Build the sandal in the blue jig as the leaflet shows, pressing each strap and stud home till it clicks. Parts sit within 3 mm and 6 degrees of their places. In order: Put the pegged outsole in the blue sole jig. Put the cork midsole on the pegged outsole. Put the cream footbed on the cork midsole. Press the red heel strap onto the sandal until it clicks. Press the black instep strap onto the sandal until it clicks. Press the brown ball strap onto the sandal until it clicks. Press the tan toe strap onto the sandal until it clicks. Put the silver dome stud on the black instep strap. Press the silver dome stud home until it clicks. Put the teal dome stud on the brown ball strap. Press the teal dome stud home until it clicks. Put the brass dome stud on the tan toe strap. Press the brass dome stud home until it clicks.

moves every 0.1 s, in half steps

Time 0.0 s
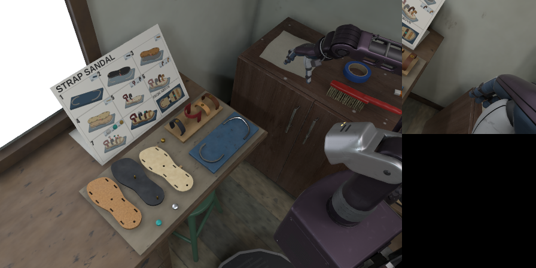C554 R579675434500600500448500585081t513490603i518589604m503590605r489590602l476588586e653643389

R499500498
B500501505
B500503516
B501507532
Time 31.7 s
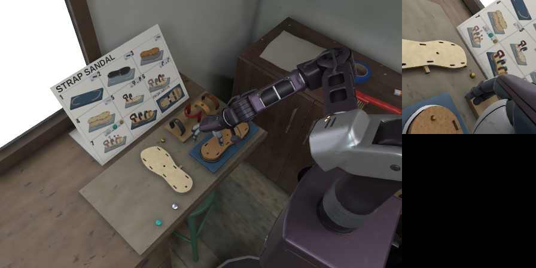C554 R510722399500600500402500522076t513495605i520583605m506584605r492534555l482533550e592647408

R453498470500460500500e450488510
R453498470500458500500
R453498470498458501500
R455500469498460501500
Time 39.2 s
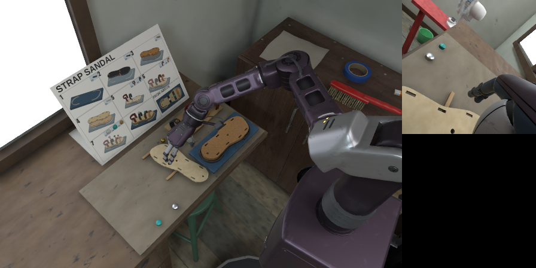C554 R489723388494600494426492433081t512489603i520588605m505589605r492534555l482533550e566652409

R484516489496466505500
R487516491498470504500
R490514495499474503500
R492510495500482500500
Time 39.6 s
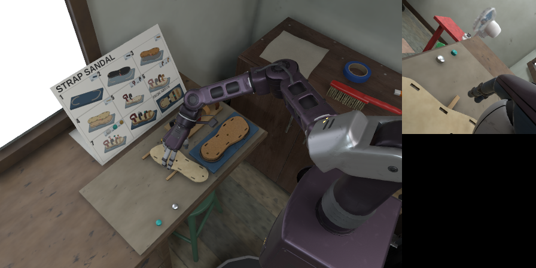C554 R486726387493599491442488419081t512489603i520588605m505589605r492534555l482533550e560658407

R495508496500488500500
R500506496500492500500
R501502497
hold
hold
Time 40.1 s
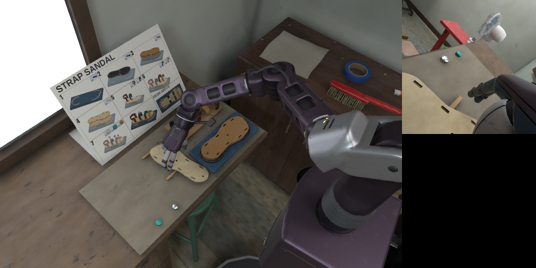C554 R485728386494599490447488416081t512489603i520588605m505589605r492534555l482533550e558659406

R501504497
R502512499e499502498
R502518499e493504497
R499522498
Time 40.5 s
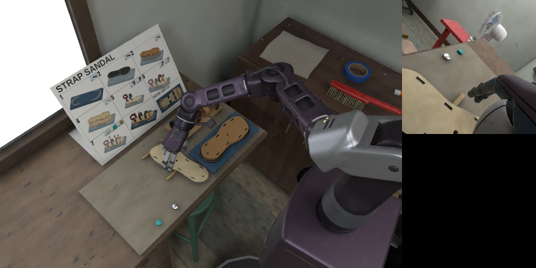C554 R486730387494599490447488416081t512489603i520588605m505589605r492534555l482533550e557660406

R501522497
R501518497
R501512497
R498506494
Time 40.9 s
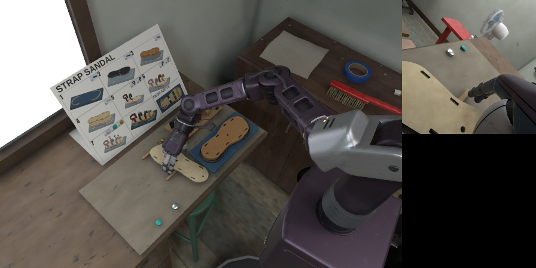C554 R485734386494599490447488416081t512489603i520588605m505589605r492534555l482533550e556662405

R496502490
R491500486
R490500485
R489498483
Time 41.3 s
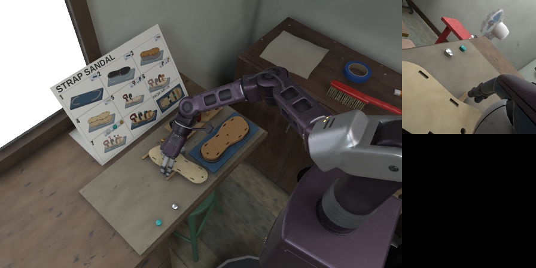C554 R484734384494599490447488416081t512489603i520588605m505589605r492534555l482533550e555663404

R490498485
R494498490
R496500500505500497500
R495500508510500494500
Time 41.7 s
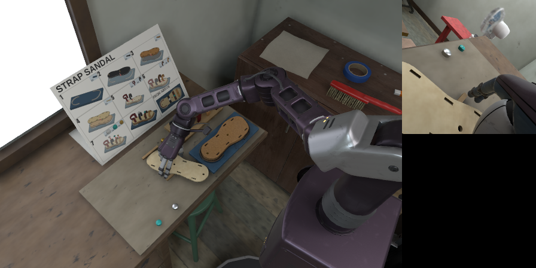C554 R483734384495600492447491416081t512489603i520588605m505589605r492534555l482533550e553662404

R495502510515500490500
R495500510516500492500
R495500508
R499498503503500498500
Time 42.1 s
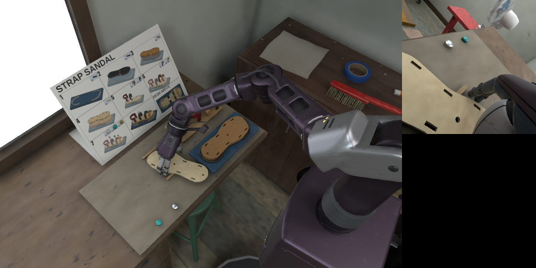C554 R482734386499600500447500415081t512489603i520588605m505589605r492534555l482533550e550660404

hold
hold
hold
R497502499494488494500
R496504500489480490500
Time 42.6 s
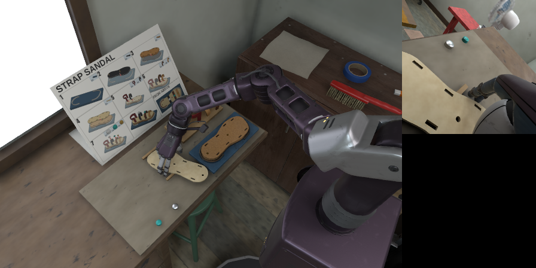C554 R482734386501600499449499414081t512489603i520588605m505590605r492534555l482533550e549660403

R494504499490482492500
hold
hold
hold
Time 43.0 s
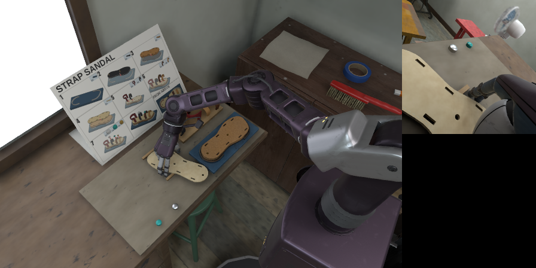C554 R481735386505600494456497410081t512489603i520588605m505590605r492534555l482533550e545663401

R501498497
hold
hold
R500498496
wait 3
Rt500510501i500495500m500495500
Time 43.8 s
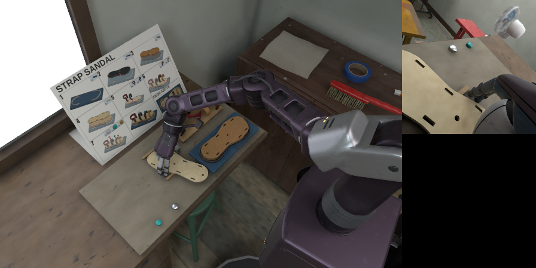C554 R481735386505600494456497410081t512489603i520588605m505590605r492534555l482533550e545663401

hold
Rt500508501i500496500m500495500
Rt500505501i500503499m500498500
Rt500513502i500499500m500494501r500500499l500500499
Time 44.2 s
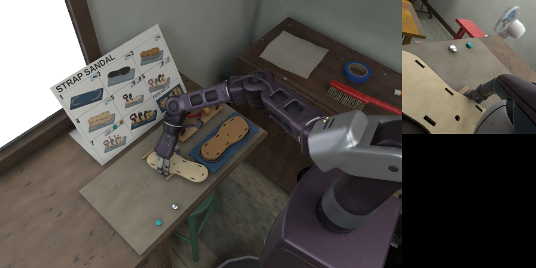C554 R481735386505600494456497410077t512495604i520583606m505586605r492534555l482533550e545663401

Rt501522502i500495501m500490501r500500497l500500498
R501496497t501524501i500492502m500488501
R501488497500502500500l501500498
R501480497500508500500m500488500r500500498l501501498e509482511
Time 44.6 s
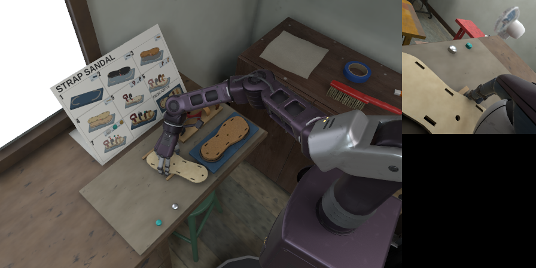C554 R481734386505600494455497411074t513498605i520582606m505586605r492533552l482533548e545662401

R502474499500514500500r500500498
R504468500500522500500r500500498l500500498
R508462502501530502500
R512456504501536502500r500500498l500500498
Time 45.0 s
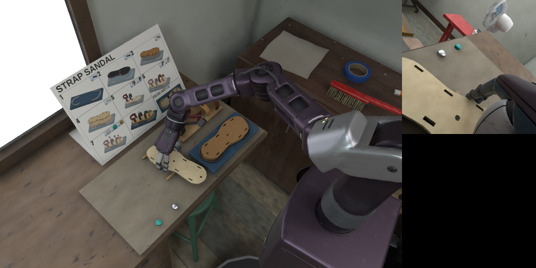C554 R482728387504600494443497418073t513498605i520582606m505586605r492533550l482533545e550657405

R519454507501538502500
R526456512501540502500
R534462516500542500500r500501499l500501499e561456518
R541470519500542500500
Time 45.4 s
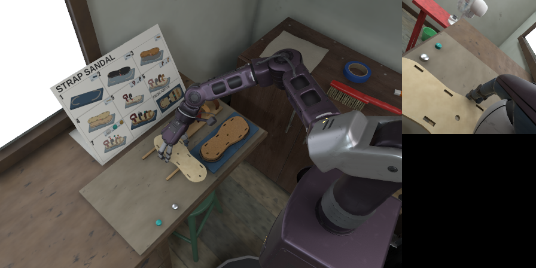C554 R486720389501600494423497436073t513498605i520582606m505586605r492534549l482534544e562649409

R542478521502542499500
R544486522502542499500
R545490523502542499500t500522500r499501499l500501499
R547496522503542501500
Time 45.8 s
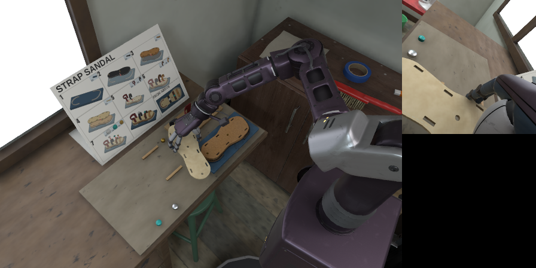C554 R495717394500600495408498461073t513498605i520582606m505586605r492535548l482535543e574643410

R547498522503542501500e562492497
R547502522500542500500
R545504523502542499500
R545506523502542499500
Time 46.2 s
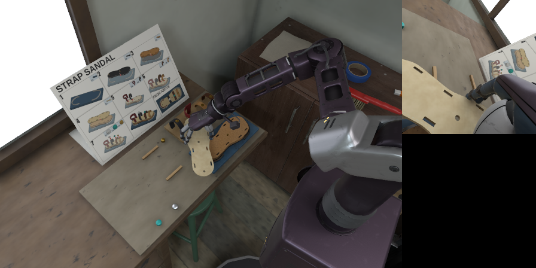C554 R504717399498600496401498488073t513498605i520582606m505586605r491535547l482535543e586642409

R545508523502544499500
R545508523502544499500
R545508523502544499500
R545508523502542499500
